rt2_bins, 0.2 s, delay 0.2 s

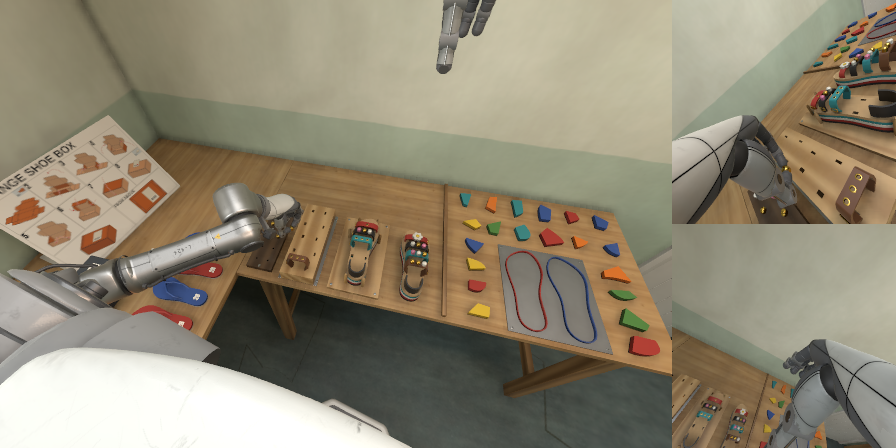R 546 70 623, 0 0 -100, 100 0 0, 104, tips 9 -10 133, 25 112 135, 7 113 135, -11 113 131. L 523 354 111, 6 -1 -100, -97 24 -6, 0, tips 18 -39 122, 19 -62 123, 7 -48 69, -11 -45 61. Base. Head 24 52. Camera 124 34 762, 56 25 -79, 41 -91 0

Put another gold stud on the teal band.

0 128 128 128 128 128 128 0 128 128 128 128 128 128 128 128 128 128 128 128 141 95 128 127 128 128 254 128 128 128 128 128 128 128 128 128 128 128 128 128 128 128 128 128
